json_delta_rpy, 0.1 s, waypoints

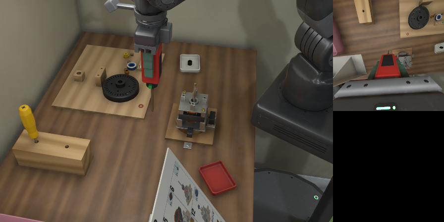R 358 343 1085, 0 0 -100, 42 -91 0, 42. Camera -86 896 1633, 42 -58 -70, -81 -59 1

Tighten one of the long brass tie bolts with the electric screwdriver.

{"arm": {"position": {"x": -45.7, "y": -60.6, "z": 1.5}, "rotation": {"roll": -0.2, "pitch": 0.2, "yaw": 0.5}, "grip": 0.30}}
